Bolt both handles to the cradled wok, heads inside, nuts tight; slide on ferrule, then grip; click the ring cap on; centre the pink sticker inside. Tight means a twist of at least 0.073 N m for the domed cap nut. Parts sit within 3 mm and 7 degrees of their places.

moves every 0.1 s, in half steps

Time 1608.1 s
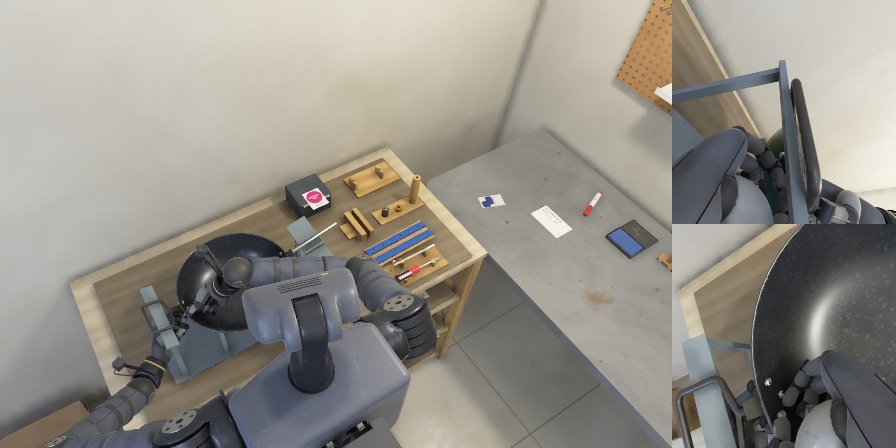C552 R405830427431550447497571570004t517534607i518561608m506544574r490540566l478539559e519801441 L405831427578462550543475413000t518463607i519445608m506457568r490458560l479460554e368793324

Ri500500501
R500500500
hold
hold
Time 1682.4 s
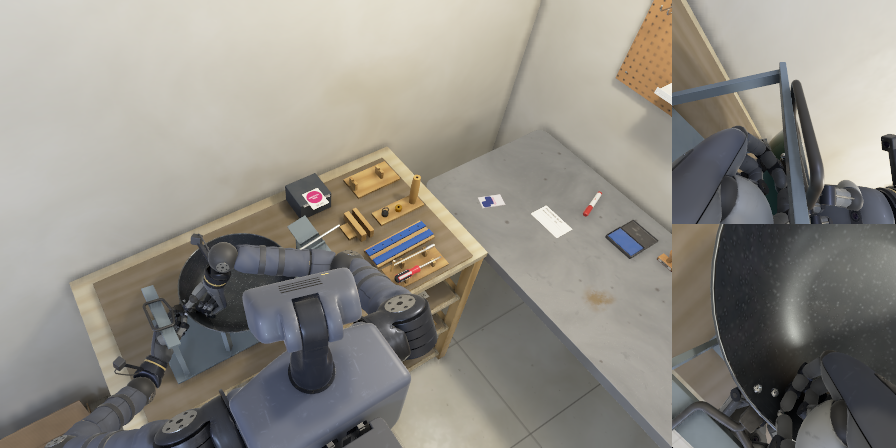C552 R406830427432550446538587532000t517536605i519555607m507544571r490540563l479539557e510797441 L405831427578462550543475413000t518463607i519446608m507456565r490459559l478460553e369794325

R499498497428548441500m500500497l501501498
R498496499426548440500i500496499m500500497r500500497l500500498
R499498497431546445500i500497500m500500497l500500498
R501500498457530465500t501505498i500498500m500500497r500501497l500500498
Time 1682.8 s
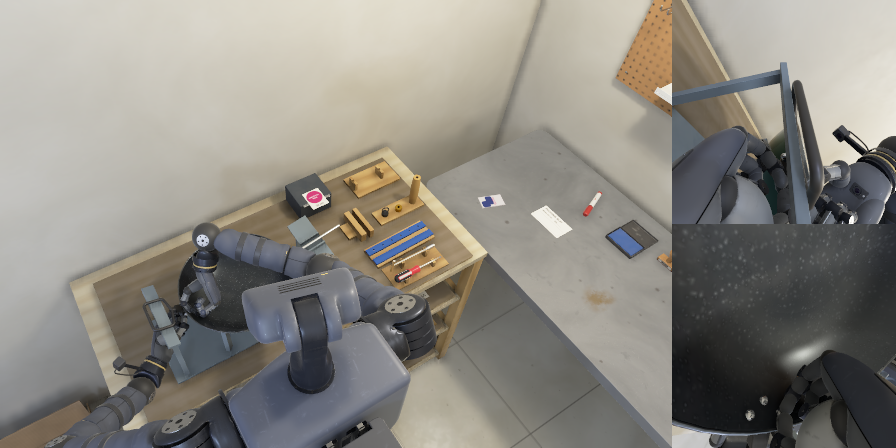C552 R406829426434549444571565473000t517538605i520551605m507544567r490540560l479540554e496793436 L405831427578462550543475413000t518463607i519446608m507456565r490459559l478460553e369794325

Ri500498500m500500497r500501497l500501498
Rt501506497i500498500m500500497l500501498
R501502498r500501498l500501498
R500502500505496502500t501506497m500501499
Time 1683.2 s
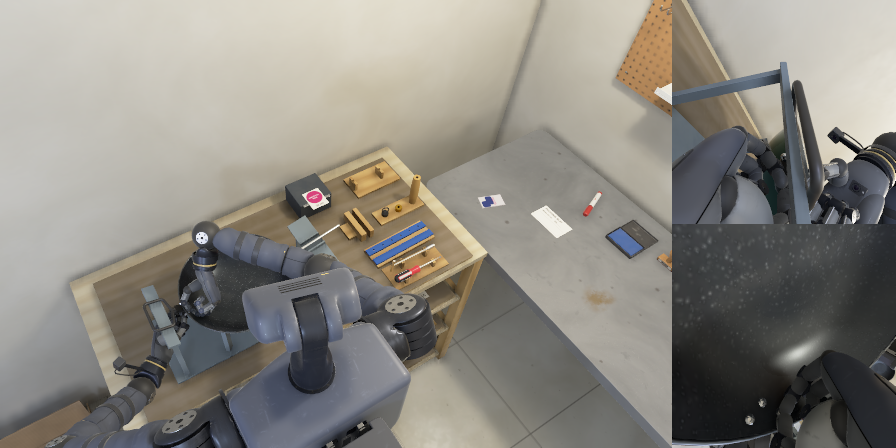C552 R406829426434549444572563470000t517538606i520550605m507544564r490542557l478541552e494793435 L405831427578462550543475413000t518463607i519446608m507456565r490459559l478460553e369794325

R502502501526482520500t501503498i500501501m500500502r500500501l500500501e524504515
R504504502550466540500t501499500i499506502m500500507r500497503l501498503
R504504502565456551500t500495501i498510502m500499505r500499506l500499505
R504502502569452555500t500495501r500499505
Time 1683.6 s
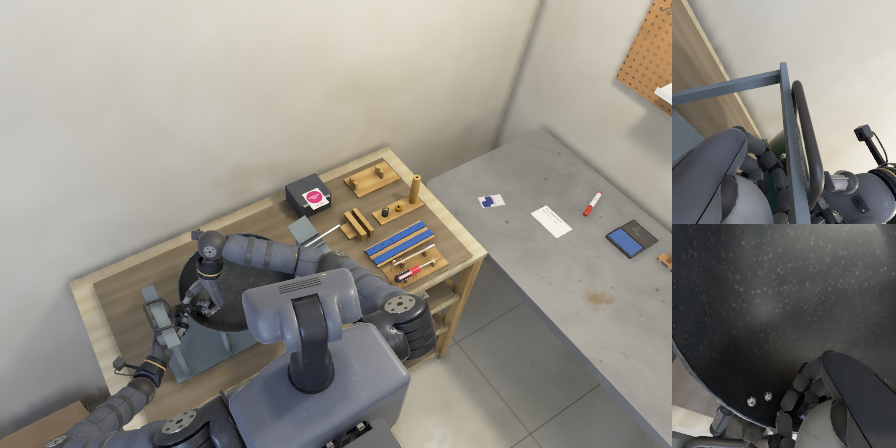C552 R406830427433550445551585516000t517536606i518558607m507543569r490540561l478540555e502795439 L405831427578462550543475413000t518463607i519446608m507456565r490459559l478460553e369794324

R501500503570452558500t500495501i499506501m499500502r500500504l500500502
R501500503568454555500t501498501i500502501l501500502e570514516
R500500500546468538500m500500502r500500502
R499502497522486519500m500500502r500500502l500500502
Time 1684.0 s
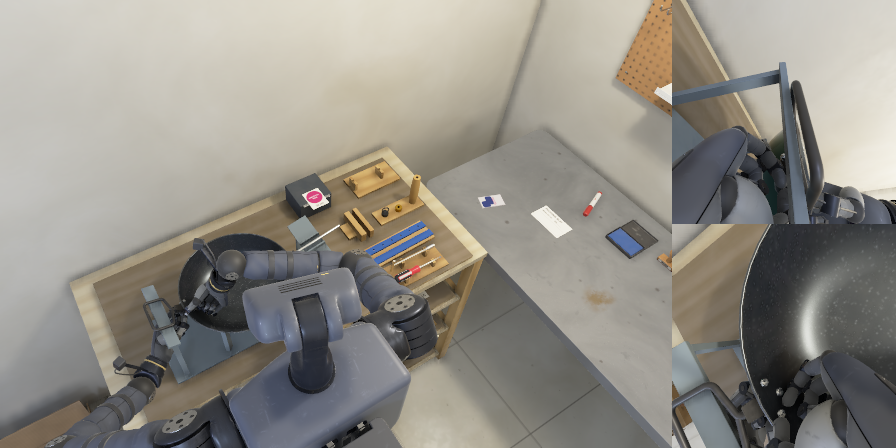C552 R406830427432550446511579560004t518533607i518561608m506543571r490540565l479540558e515798442 L405831427578462550543475413000t518463607i519446608m507456565r490459559l478460553e369794325

R497502497508496506500m500500502
Ri500499500m500500502l500500501
Rt499500500m500500502
Rl501500501
R500502500 Lt501497498i500502499
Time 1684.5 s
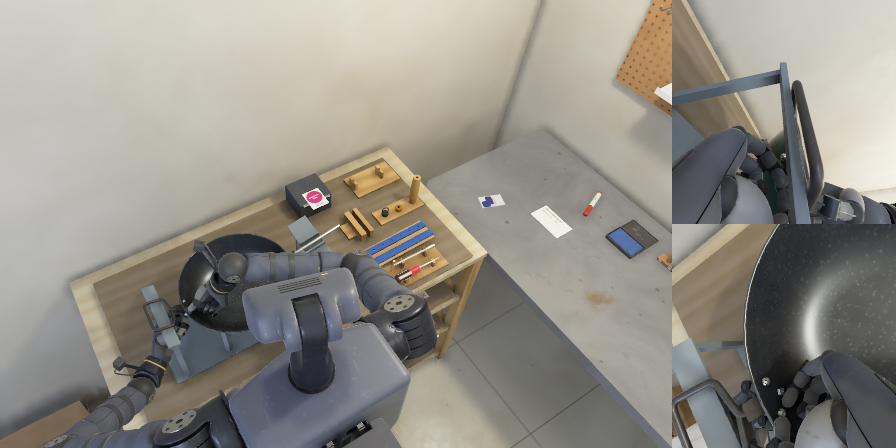C552 R406830427432550447509578562003t518533606i518560608m506543574r490540566l479539559e516798442 L405831427578462550543475413000t518463607i519446608m507456565r490459559l478460553e369794325

R502500501503498503500 L500500500t500499500i500501500
R502500501509494509500i499500500 L499500497t500501500i500499500
R503498503516488514500 L494506493t500502500i500498500
R506496505521486516500 L487510490t500504500i500496500
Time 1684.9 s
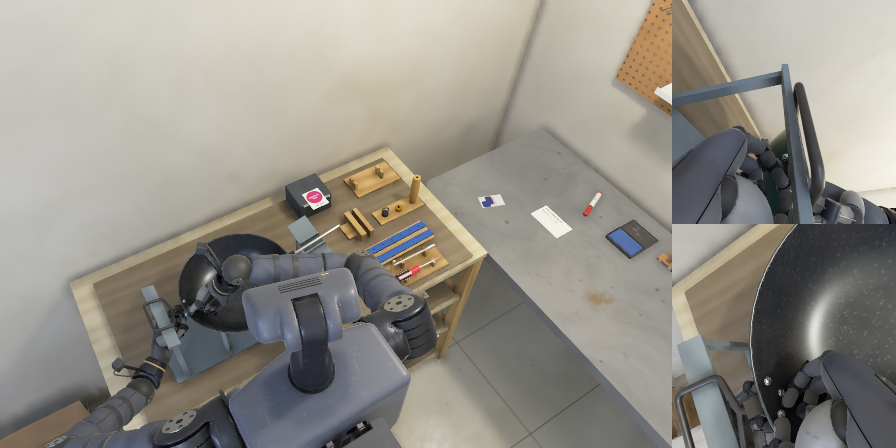C552 R406830428431549447499573569003t517533606i518560608m506543574r490540566l479539560e519799442 L404832426578462550543475413000t518464607i519444608m507456565r490459559l478460553e369794324

R509494509518488515500 L479516488498502504500t500504500i499493500m500500503r500500502l500500502
R513490510511492509500 L474518490496504509500m500500506r500502503
R516480514 L469520497492508518500i499497500m500500506r500502504
R521468516 L462522502488512526500m500500505r500502503l500500502
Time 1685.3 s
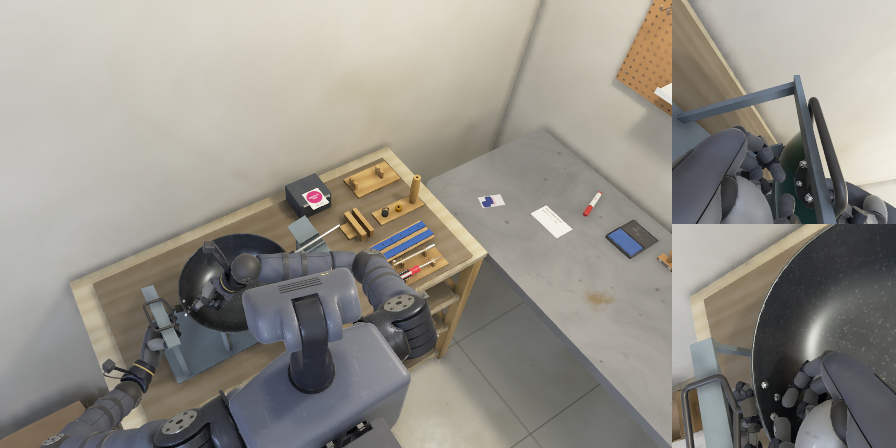C552 R410827430431549447492567574003t517533606i518560608m506543574r490540566l479539560e524799443 L398836425583472547541475412005t518467607i518438608m507456571r490461562l478460555e367792325

R524454520 L457518503486512531500r500500502
R528446521e522470523 L456516500483510532500r500500502l500500502
R539438526e532464526 L451510487483506532500m499500501l500500502
R550432531e544464524 L442504472481504533500r500500502
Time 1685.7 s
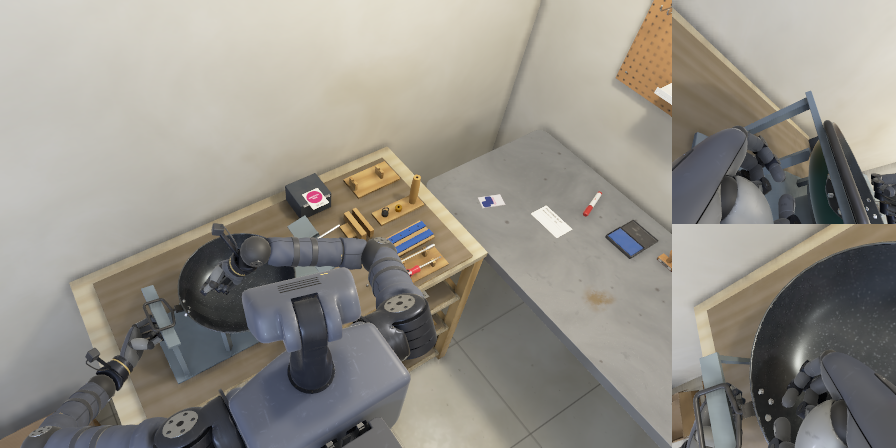C552 R417814436431549447492567574003t517533606i518560608m506543574r490540566l479539560e529793448 L388840423590498544542474413005t518468607i518438608m506456573r490461564l478460558e364784326

R560428533e552464521 L438496463481502533500m500500501r500499502l501501502
R561432534e553462519 L433490459481500533500
R550444529 L429484459481496533500
R537460521 L424478468480490530500
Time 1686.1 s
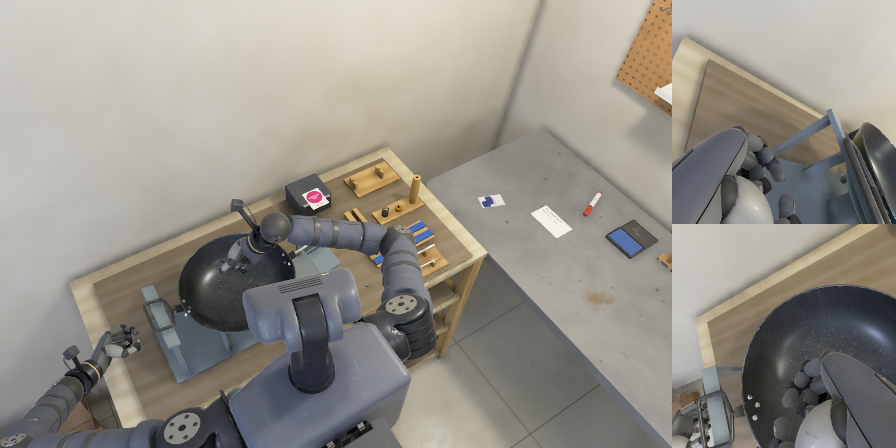C552 R429801442431549447492567574003t517533606i518560608m506543574r490540566l479539560e540785452 L373839415586527544550473418005t518468607i518438608m506457574r490460566l479461559e359770318

R517478510 L437472503481472527500
L453464540482452525500
R500500500 L465456563479442523500
L469452569475438522500
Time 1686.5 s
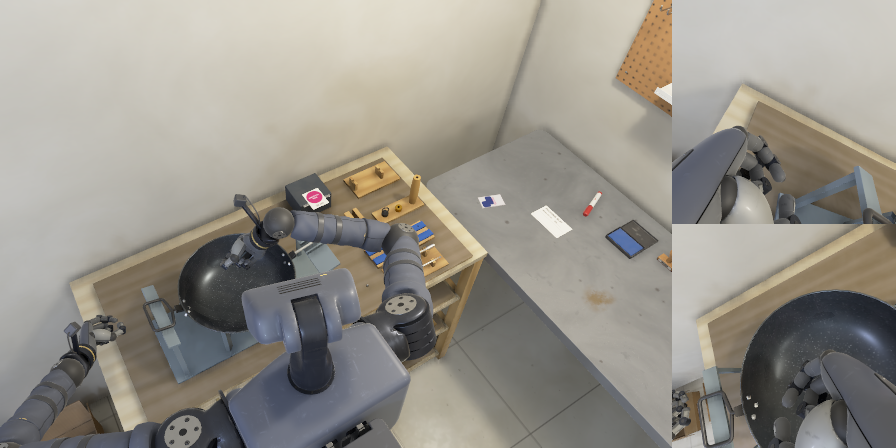C552 R430799443431549447492567573003t517533606i518560608m506543574r490540566l479539560e542784453 L361832424560548564580473446005t518468607i518438608m507456574r490460566l479461559e358762312

L479452565469438519500
L492452558462438516500
L514452546454444514500
L537454534446454513500
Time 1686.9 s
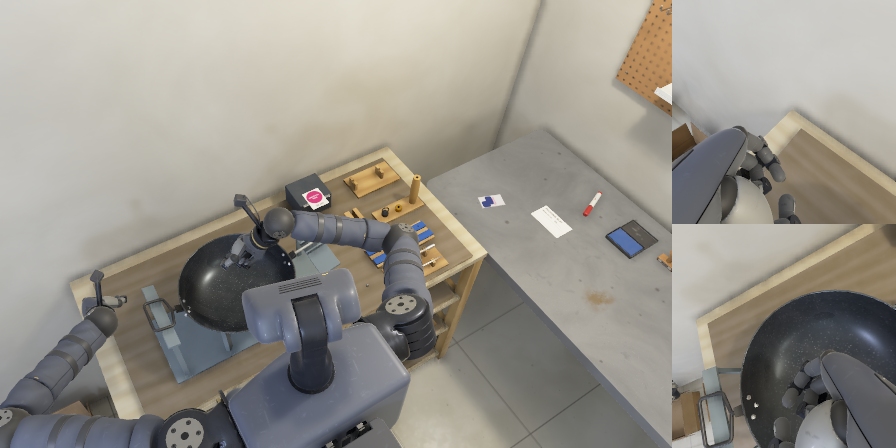C552 R430799443431549447492567573003t517533606i518560608m506543574r490540566l479539560e542784453 L360822435524573564597475492005t518468607i518438608m507456574r490460566l479461559e357757325

L563450520440464512500
L584444507433472512500
L601434495430480514500
L607426487432486515500
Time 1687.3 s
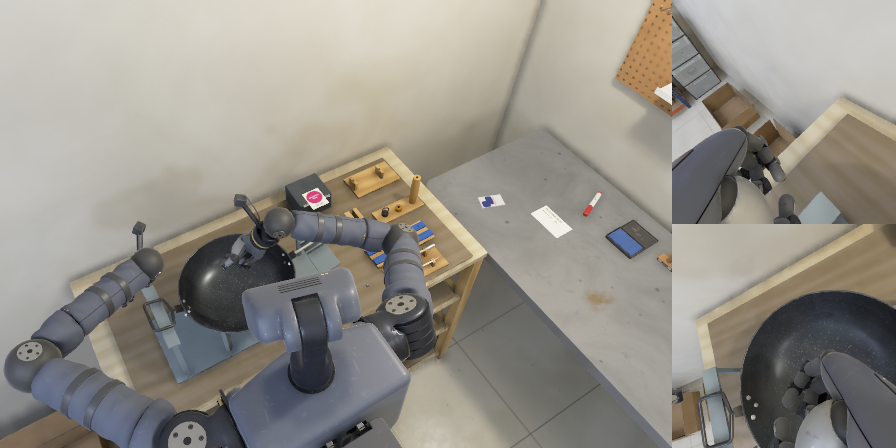C552 R430800443431549447492567573003t517533606i518560608m506543574r490540566l479539560e542784453 L377810434506597525597489520005t518468607i518438608m507456574r490460566l479461559e364745352

L592434485444492512500
L568452485457498507500e556452571
L537476490477500503500
L512492497
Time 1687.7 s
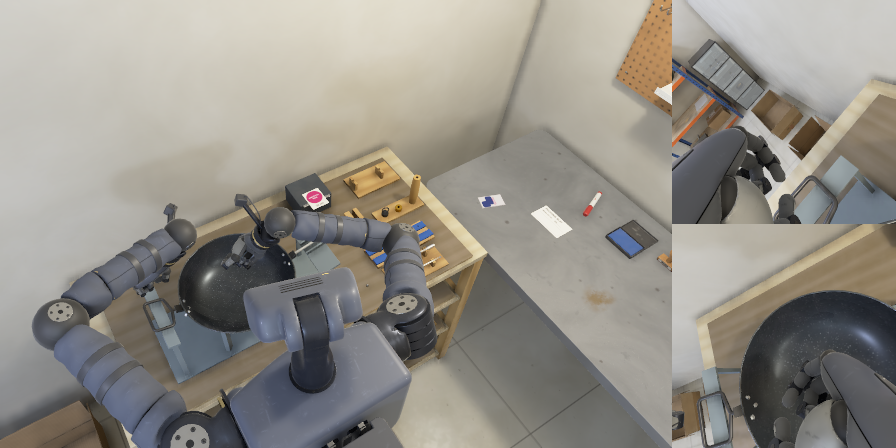C552 R430799443431549447492567573003t517533606i518560608m506543574r490540566l479539560e542784453 L389801431500600501597500524005t518468607i518438608m507456574r490460566l479461559e375736368

L501502498498500499500
hold
hold
B500500496
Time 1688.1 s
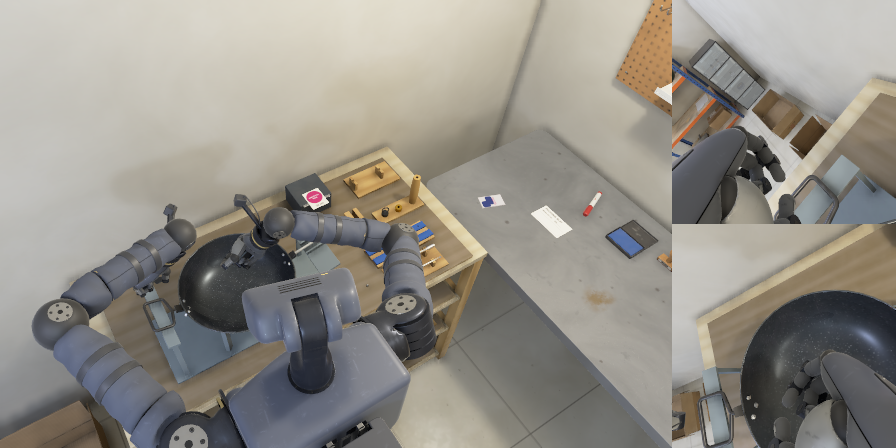C552 R430799443431549447492567573003t517533606i518560608m506543574r490540566l479539560e542784453 L389801431500600500597500524005t518468607i518438608m507456574r490460566l479461559e375736368

B500500487
B500500476
R504500502 L503500503 B500500467
B500500459
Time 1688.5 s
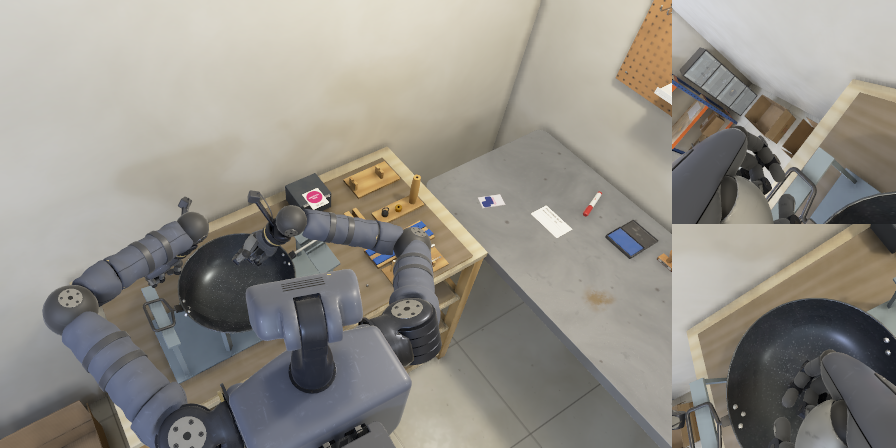C552 R439800448427549453498567574003t517533606i518560608m506543574r490540566l479539560e550784449 L397801439500600500599500517005t518468607i518438608m507456574r490460566l479461559e378736376

B500500451
B500500443
B500500437
R502498501 L502498501 B500500432
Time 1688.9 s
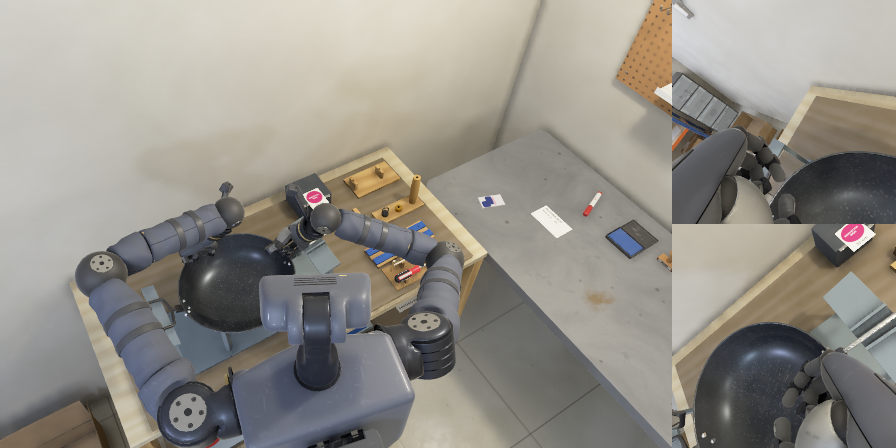C552 R460800456420549466511567573003t517533606i518560608m506543574r490540566l479539560e568784439 L417801455500600500600500499005t518468607i518438608m507456574r490460566l479461559e387736395

B500500427
B500500423
B500500421
R501500498 B500500419
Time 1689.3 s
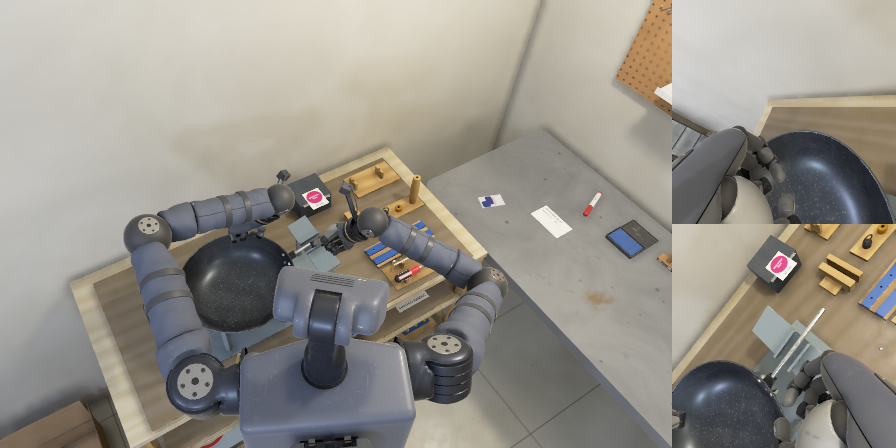C552 R490799462414549486527567569003t517533606i518560608m506543574r490540566l479539560e591784420 L448801470500600500597500476005t518468607i518438608m507456574r490460566l479461559e404736419

L501500498 B500500418
B500500419
B500500422
B500500425
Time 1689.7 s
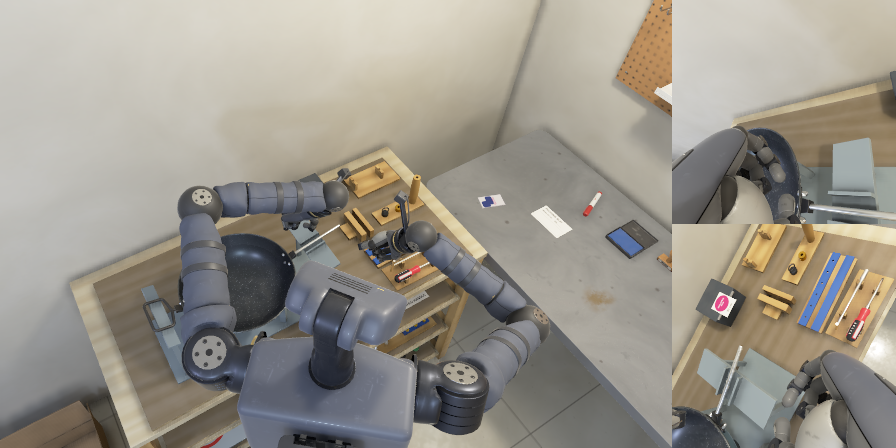C552 R522799459413549507543567560003t517533606i518560608m506543574r490540566l479539560e609784394 L483801478500600500588500453005t518468607i518438608m507456574r490460566l479461559e428736439

B500500429
B500500434
B500500440
B500500446
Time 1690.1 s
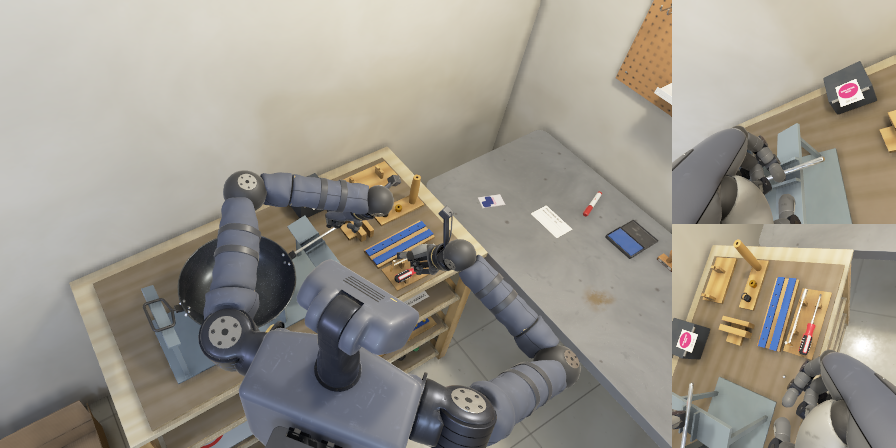C552 R546799452416549524554567551003t517533606i518560608m506543574r490540566l479539560e619784370 L511801478500600500577500437005t518468607i518438608m507456574r490460566l479461559e451736450

L496500500 B500500454
B500500463
R496498500 B500500472
B500500481
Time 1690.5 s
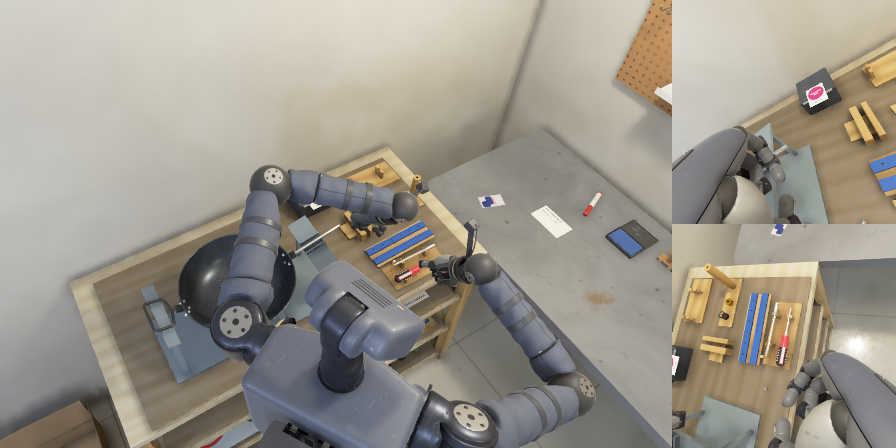C552 R558799446419549532559567545003t517533606i518560608m506543574r490540566l479539560e623784355 L526801475500600500570500429005t518468607i518438608m507456574r490460566l479461559e465736455

R497500501 L497498501 B500500491
R497500503
L497500501
hold
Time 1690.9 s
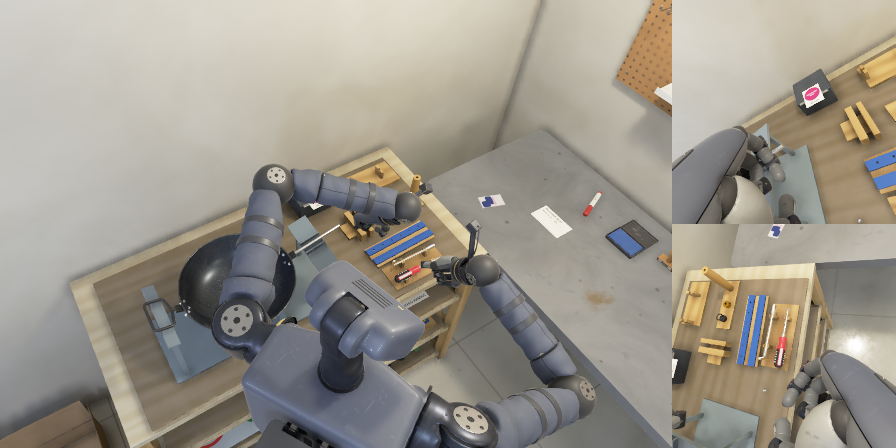C552 R558799446420549533559567544003t517533606i518560608m506543574r490540566l479539560e623784354 L527801475500600500570500428005t518468607i518438608m507456574r490460566l479461559e466736456

hold
hold
L501522498t500502500i500498500e503498499
L500548500e512502499
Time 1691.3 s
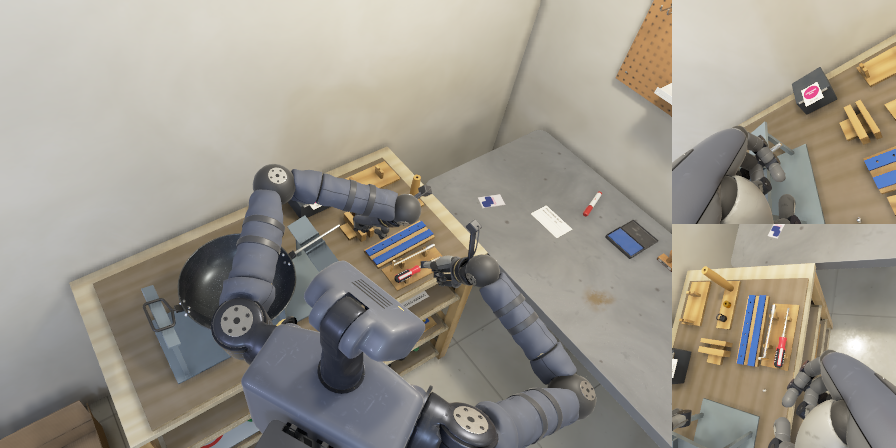C552 R558799446419549533559567544003t517533606i518560608m506543574r490540566l479539560e623784354 L527804475500600500570500428007t518469607i518437608m507456574r490460566l479461559e467736455

L500576500i500498500e517522501
L500596500e518542504
L500606500
L500606500
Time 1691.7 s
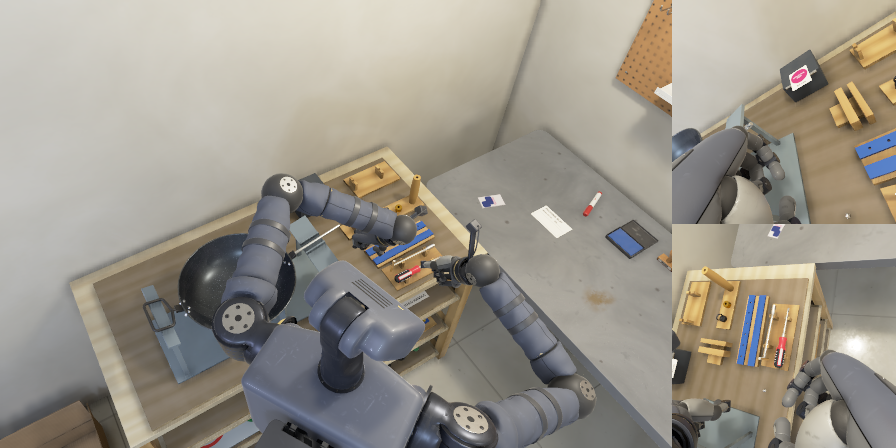C552 R558799446420549533559567544003t517533606i518560608m506543574r490540566l479539560e623784354 L527825475500600500570500428008t518470607i518436608m506456574r490460566l479461559e471744456

L500606500
L501604498
L501600498
L500594500
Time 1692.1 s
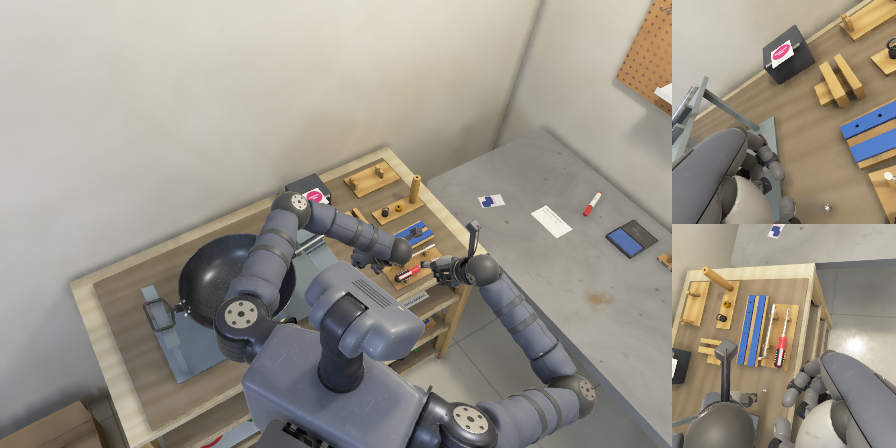C552 R558799446420549533559567544003t517533606i518560608m506543574r490540566l479539560e623784354 L527848475500600500570500428008t518470607i518436608m506456574r490460566l479461559e475758455

L500582500
L500570500
L500552500
L499536497
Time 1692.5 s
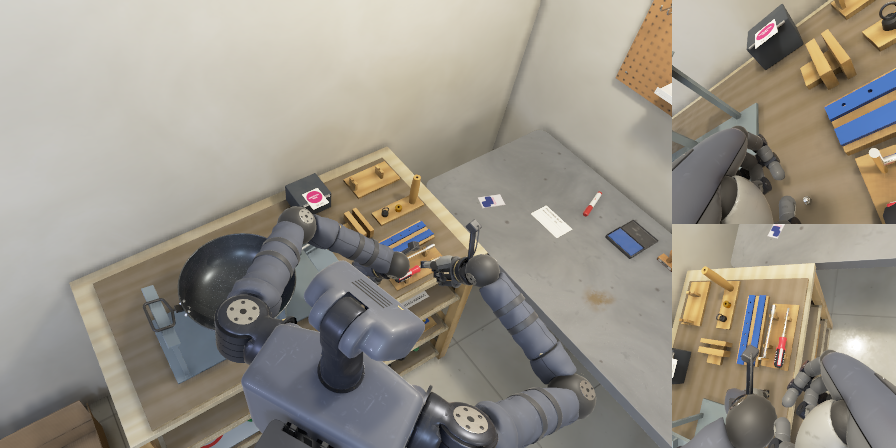C552 R558799446420549533559567544003t517533606i518560608m506543574r490540566l479539560e623784354 L527862475500600500570500428008t518470607i518436608m506456574r490460566l479461559e478769453

L498518499
L500506500
hold
hold
L500508500500502500500
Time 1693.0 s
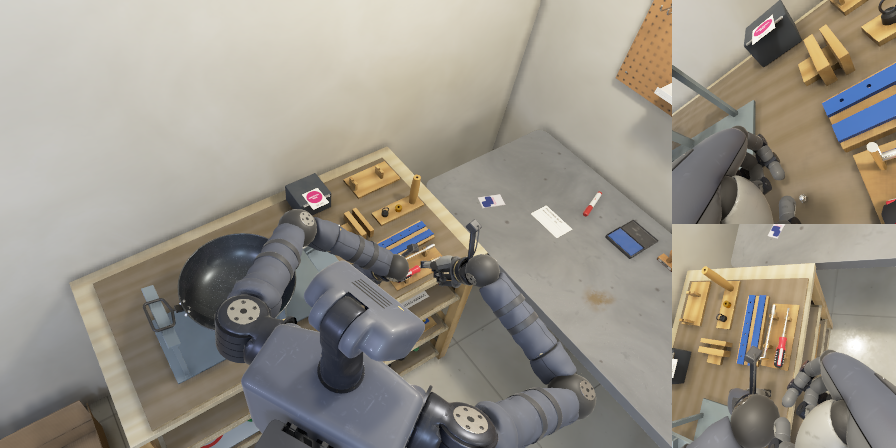C552 R558799446419549533559567544003t517533606i518560608m506543574r490540566l479539560e623784354 L527863475500600500570500428008t518470607i518436608m506456574r490460566l479461559e478771452

L500518500499504502500e509506495
L498530499499506502500e510512493
L498534499500506500500e510516493
L498530499500504500500e505518494
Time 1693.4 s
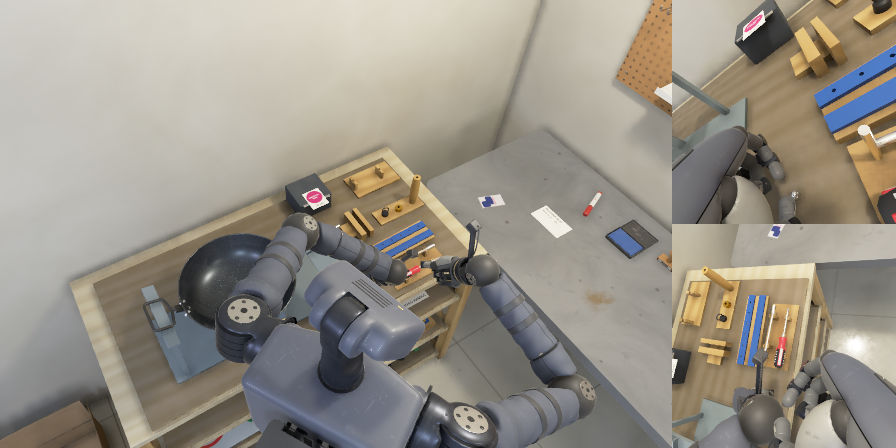C552 R558799446419549533559567544003t517533606i518560608m506543574r490540566l479539560e623784354 L527869475500600500567500426008t518470607i518436608m506456574r490460566l479461559e480773451

L500520500
L500512500
L500508500
hold
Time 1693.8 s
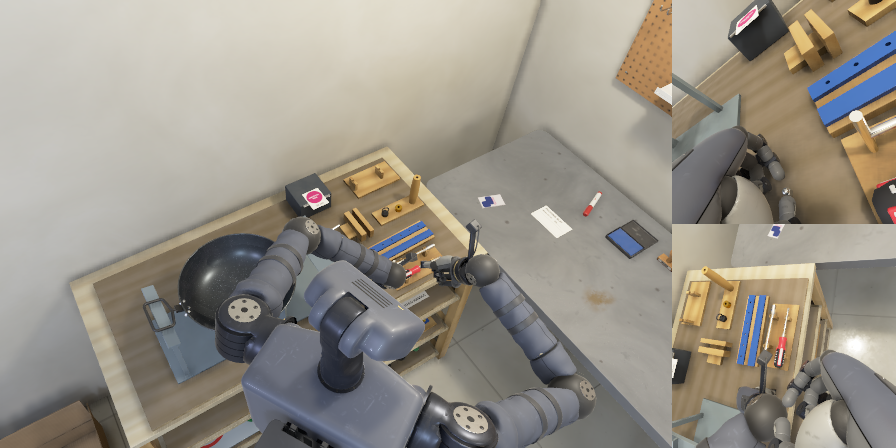C552 R558799446420549533559567544003t517533606i518560608m506543574r490540566l479539560e623784354 L527873475500600500566500425008t518470607i518436608m506456574r490460566l479461559e481776450

hold
hold
L500500500
L500502500e492508499
Le490514498
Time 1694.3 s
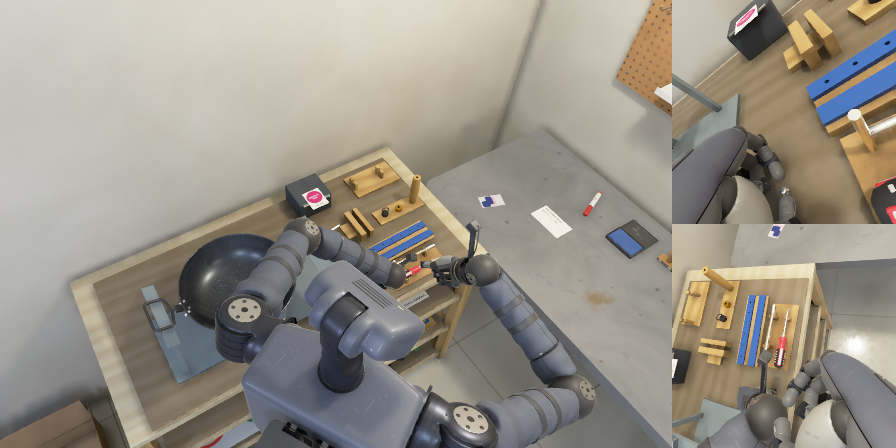C552 R558799446419549533559567544003t517533606i518560608m506543574r490540566l479539560e623784354 L527873475500600500566500425008t518470607i518436608m506456574r490460566l479461559e480777450

L498502499
hold
hold
Lt499495500i500505500
hold
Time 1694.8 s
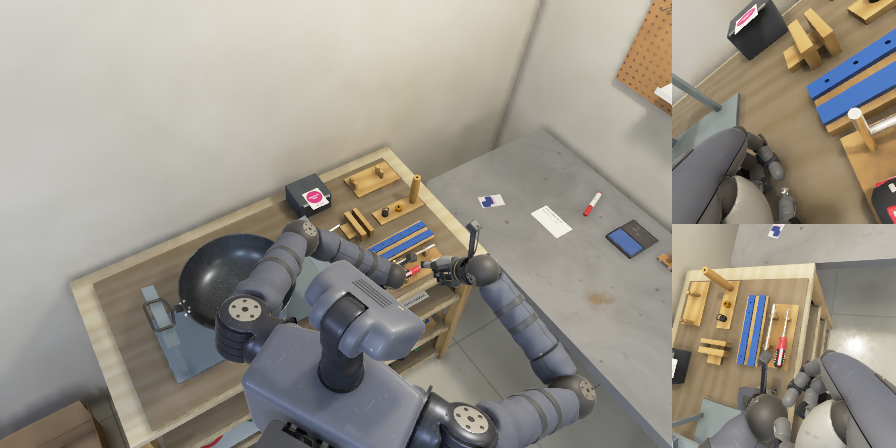C552 R558799446419549533559567544003t517533606i518560608m506543574r490540566l479539560e623784354 L527873475499600500566500425007t518469607i518437608m506456574r490460566l479461559e480778450

Lt500496500
Li500505500
Lt500499500
Lt500499500i501505500
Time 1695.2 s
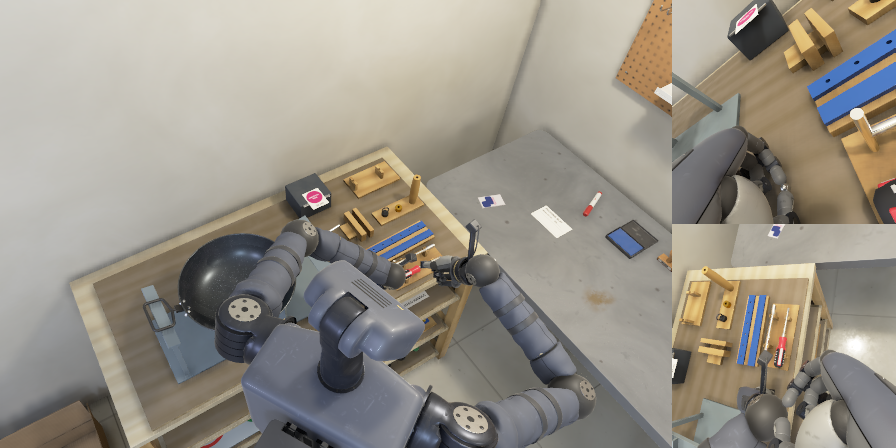C552 R558799446420549533559567544003t517533606i518560608m506543574r490540566l479539560e623784354 L527873475499600500567500425000t518465607i518442608m507456574r490460566l479461559e479778450

Lt500498500i501505500
Lt500501500i500501500
Lt500499498i500502498m500500499r500500499l500500499
L503502499500502500500m500500497r500500497l500500498
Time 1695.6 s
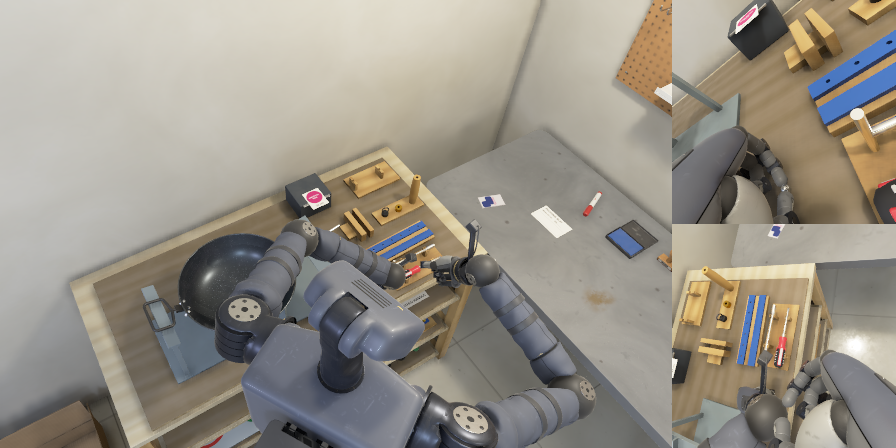C552 R558799446420549533559567544003t517533606i518560608m506543574r490540566l479539560e623784354 L527873475500600500567500425000t517465607i519444608m507456574r490460566l479461559e479778450

Lt501497498i501503499l500500497
Li500502500m500500497r500500497
Lm500500497r500500497l500500498
Lm500500497l500499498
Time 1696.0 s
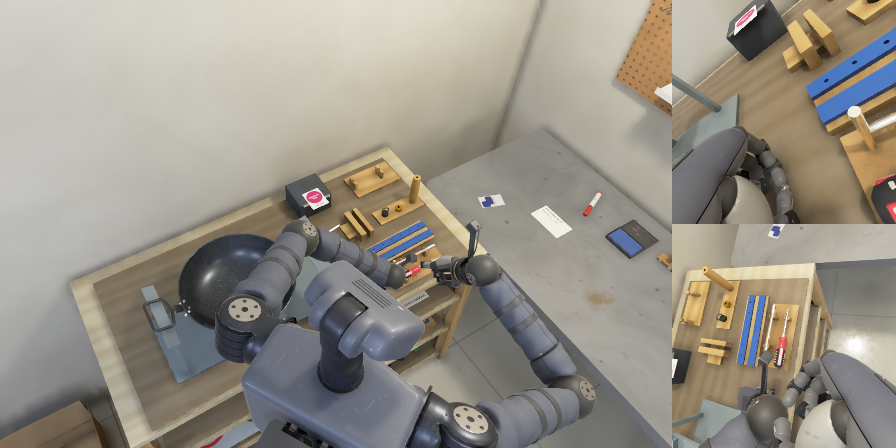C552 R558799446420549533559567544003t517533606i518560608m506543574r490540566l479539560e623784354 L527873475500600500566500425000t518464606i519445608m507456570r491460562l479461556e480778450

Lt500498500m500500497r499499498
L500500500
L500496500
L500494500
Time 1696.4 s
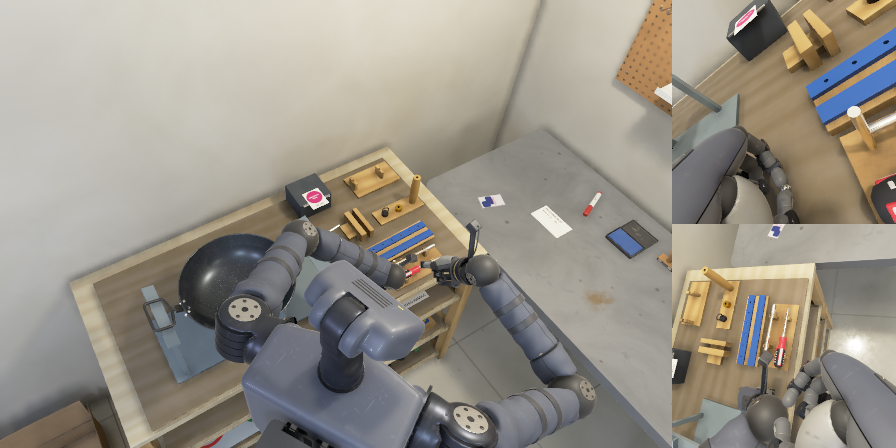C552 R558799446420549533559567544003t517533606i518560608m506543574r490540566l479539560e623784354 L527873475499600500566500425000t518464606i519444608m507456567r490459560l478459555e479777450

L500492500i501503499
hold
Lm500500501
Li500502499
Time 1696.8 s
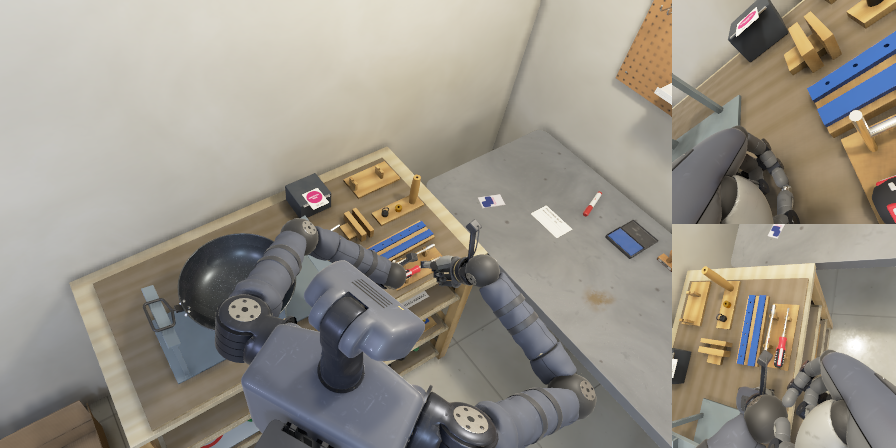C552 R558799446419549533559567544003t517533606i518560608m506543574r490540566l479539560e623784354 L527872475500600500566500425000t518464606i519445608m507456567r490459560l478459555e479777450

hold
hold
L500484500
L500466500
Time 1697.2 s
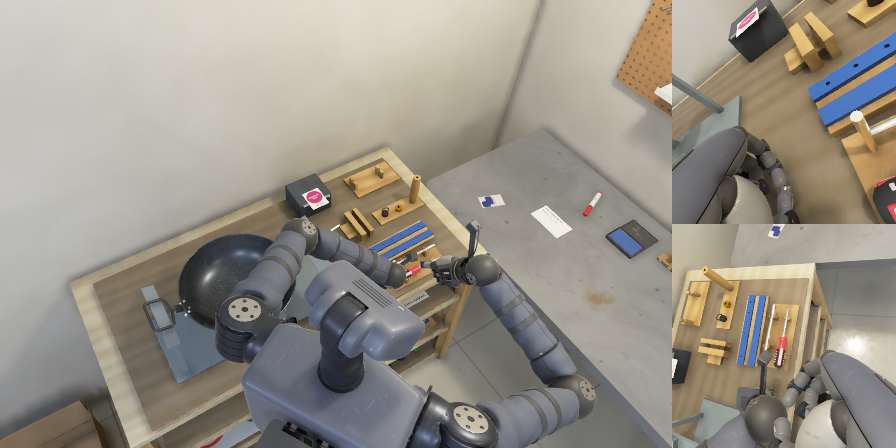C552 R558799446419549533559567544003t517533606i518560608m506543574r490540566l479539560e623784354 L527871475499600500566500425000t518464606i519445608m507456568r490459560l478459555e479776450

L500444500
L498424499
L500406500
L500398500e479438517
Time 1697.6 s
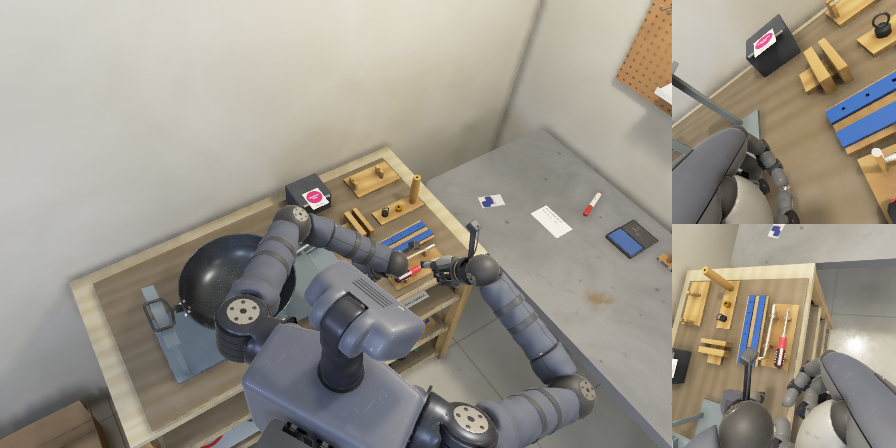C552 R558799446419549533559567544003t517533606i518560608m506543574r490540566l479539560e623784354 L527855475500600500566500425000t518464606i519445608m507456568r490459560l478459555e474767454

L500394500e483432514
L500392500
L503394499
L500394500
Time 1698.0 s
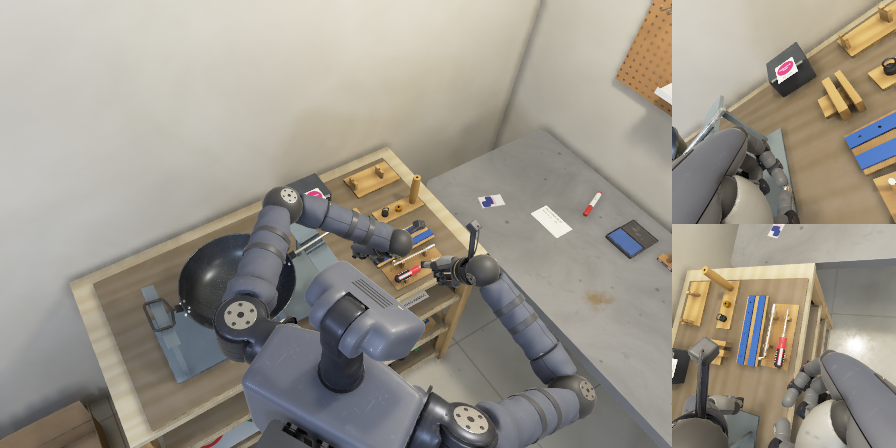C552 R558799446419549533559567544003t517533606i518560608m506543574r490540566l479539560e623784354 L527831475500600500566500425000t518464606i519445608m507456568r490459560l478459555e470754457

L500394500e484442502
L500396500e487442499
L500416500e493450497
L500442500e495460496
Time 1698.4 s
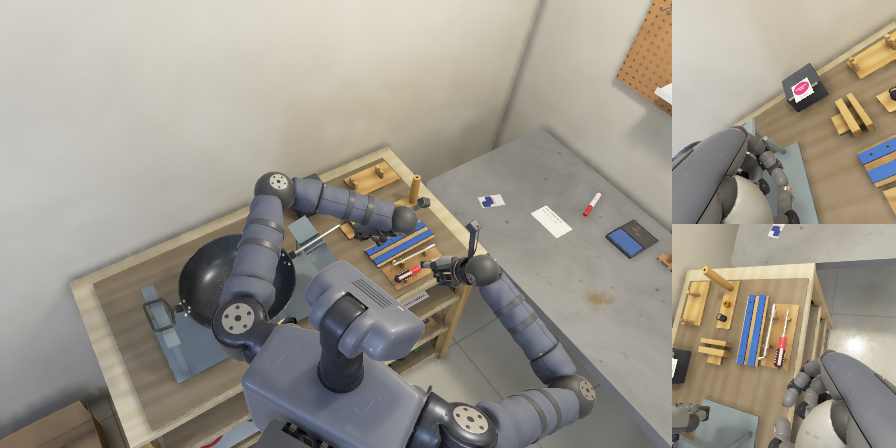C552 R558799446419549533559567544003t517533606i518560608m506543574r490540566l479539560e623784354 L527810475500600500566500425000t518464606i519445608m507456568r490459560l478459555e466742456

L500470500e500470496
L500490500e501490498
hold
hold
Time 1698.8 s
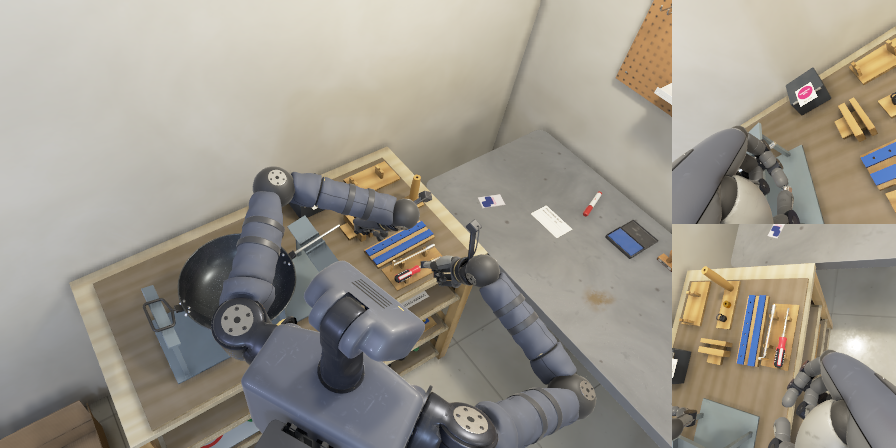C552 R558799446419549533559567544003t517533606i518560608m506543574r490540566l479539560e623784354 L527806475499600500566500425000t518464606i519445608m507456568r490459560l478459555e466738456

hold
B500500504
B500500513
B500500524
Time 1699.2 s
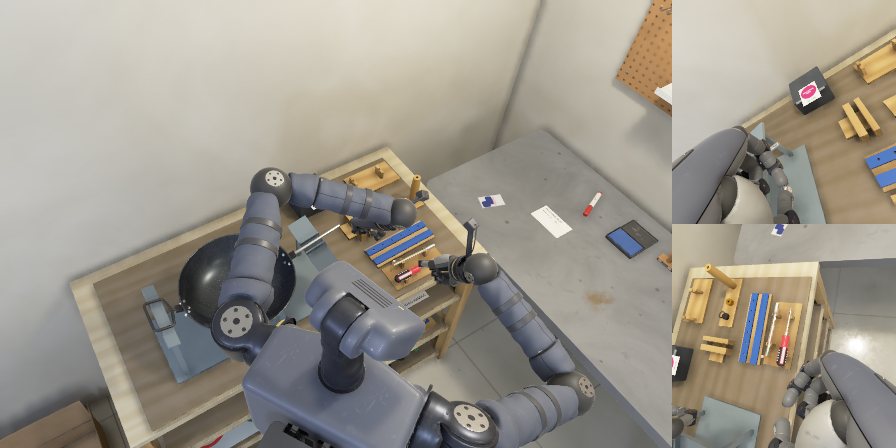C552 R556799447419549531558567546003t517533606i518560608m506543574r490540566l479539560e623784356 L524806476499600500568500426000t518464606i519445608m507456568r490459560l478459555e465738455

R497500503 B500500533
R495500502 L495502502 B500500541
B500500549
B500500556
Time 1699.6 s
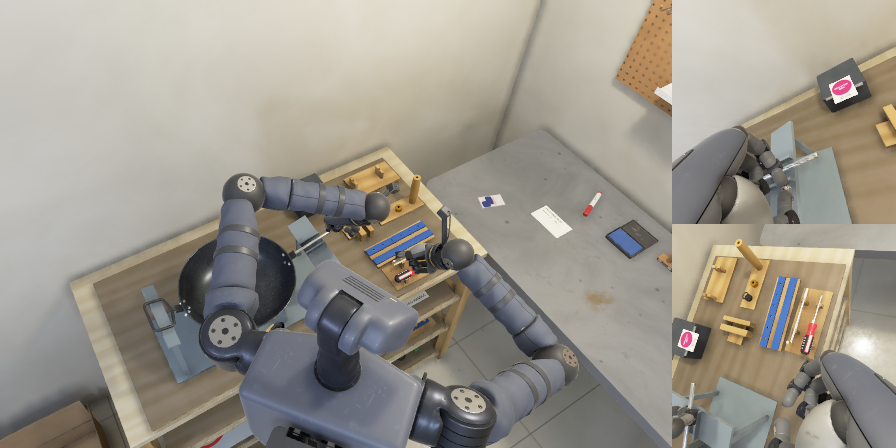C552 R540799454415549520552567553003t517533606i518560608m506543574r490540566l479539560e619784371 L504806478499600500577500436000t518464606i519445608m507456568r490459560l478459555e450738451

R498500499 L498498499 B500500562
B500500568
B500500573
L498500499500498500500 B500500577
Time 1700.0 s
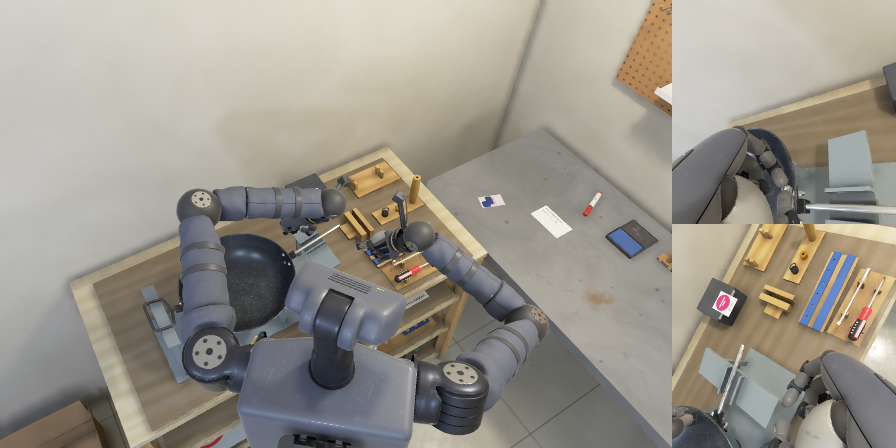C552 R513799461413549502539567562003t517533606i518560608m506543574r490540566l479539560e608784395 L473806477499600500589500454000t518464606i519445608m507456568r490459560l478459555e427738439

L498500499 B500500579
R498498499 B500500580
B500500581
B500500581
